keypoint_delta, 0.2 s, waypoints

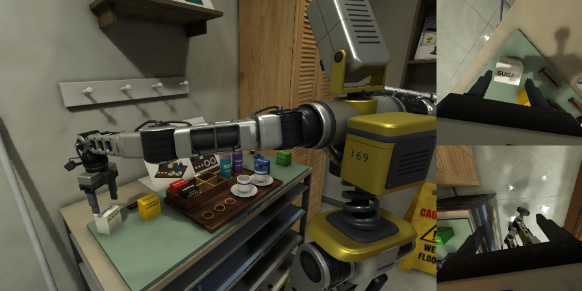R 638 304 962, 0 100 0, 81 0 -58, 110. L -385 387 626, 0 100 0, 27 0 96, 70. Base. Camera 501, -1 31 95, 100 4 0

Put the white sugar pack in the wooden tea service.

R500500500500500500500500500 L499525499500500495501500504 B500500500
